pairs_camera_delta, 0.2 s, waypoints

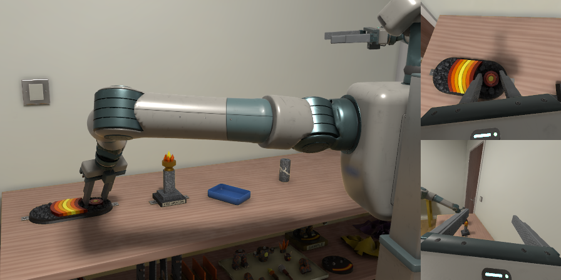R 410 -348 1397, -99 2 13, 11 -32 94, 128. L -368 185 1316, -35 72 60, 76 -15 63, 51. Base. Camera 552, 2 -97 -25

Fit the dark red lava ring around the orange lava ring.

R: position x=+0 y=+0 z=+0 rotation rx=+0.1 ry=+0.0 rz=+0.1 | L: position x=+26 y=-28 z=-46 rotation rx=+0.2 ry=+0.0 rz=-0.1 | base forward=+0 left=+1 turn_left=+0.0
